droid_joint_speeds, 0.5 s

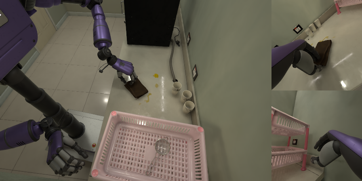R joints -26 13 -36 111 -104 -73 131, 499 -307 164, 87 -22 -45, 22 -63 74, 50, tips 26 44 218, 37 120 220, 7 120 219, -22 121 213, -48 125 191. L joints 47 62 -94 120 0 -58 93, 589 394 41, 9 1 -100, -99 -3 -9, 34, tips 26 -52 218, 41 -111 220, 11 -113 219, -17 -71 116, -37 -69 104. Torso joints 749. Camera 837 -336 1031, -13 54 -83, 98 21 -1

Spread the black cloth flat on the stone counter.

[0.00, 0.00, 0.00, 0.00, 0.00, 0.00, 0.00, 0.70, 0.000, 0.000, 0.000, 0.000, 0.000, 0.000, 0.000, 0.000, 0.000, 0.000, 0.000, 0.000, 0.000, 0.000, 0.000, 0.17, -0.03, -0.04, -0.06, 0.39, 0.04, -0.19, 0.89, 0.001, -0.012, 0.000, 0.000, 0.018, 0.000, 0.000, 0.012, 0.000, 0.000, 0.000, 0.000, 0.000, 0.000, 0.000, 0.000]
